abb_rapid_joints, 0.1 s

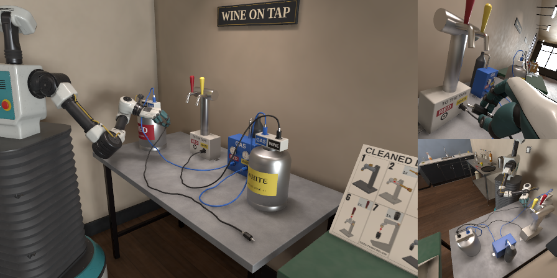R joints -2 42 120 -28 -107 105, 366 -538 934, 32 -51 -79, -24 -86 46, 10, tips 16 36 123, 24 62 125, 6 59 125, -10 43 56, -22 42 51. Torso joints 281. Base. Camera -1032 -1159 1363, 91 25 -32, 27 -96 1
MoveAbsJ [-1.9,42.5,119.5,-28.5,-107.1,105.4], vmax, fine, tool0;
g_MoveTo 10.0;
Set_thumb [16.2,35.7,123.3];
Set_index [23.7,61.9,125.4];
Set_middle [6.4,59.4,124.7];
Set_ring [-10.1,42.7,55.5];
Set_little [-21.8,41.9,50.6];
Set_torso [281.4];
Set_base [0.0,0.0,0.0];

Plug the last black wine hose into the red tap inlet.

MoveAbsJ [1.4,47.1,113.1,-14.5,-108.1,116.6], vmax, fine, tool0;
g_MoveTo 0.0;
Set_thumb [17.3,47.0,119.8];
Set_index [22.9,54.5,122.8];
Set_middle [6.2,54.1,122.5];
Set_ring [-10.2,42.9,55.2];
Set_little [-21.2,41.6,50.9];
Set_base [-0.1,0.0,0.0];
